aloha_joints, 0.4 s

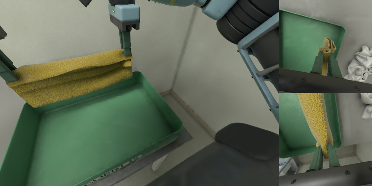R joints 148 26 -87 80 -71 106 -34, 555 -143 229, 1 1 -100, 100 1 1, 14. L joints 149 28 -87 81 109 -107 -33, 551 157 230, 0 0 -100, 100 1 0, 14. Torso joints 279. Base. Head -26 46. Camera 225 -35 381, 63 -30 -72, -43 -90 0
[2.593, 0.494, -1.517, 1.415, 1.907, -1.864, -0.576, 0.12, 2.586, 0.460, -1.511, 1.390, -1.245, 1.854, -0.588, 0.13, 0.279, 0.000, 0.000, 0.000, -0.448, 0.800]

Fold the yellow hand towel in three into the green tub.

[2.594, 0.493, -1.517, 1.414, 1.906, -1.865, -0.576, 0.06, 2.587, 0.460, -1.512, 1.390, -1.245, 1.856, -0.589, 0.07, 0.279, 0.000, 0.000, 0.000, -0.447, 0.800]
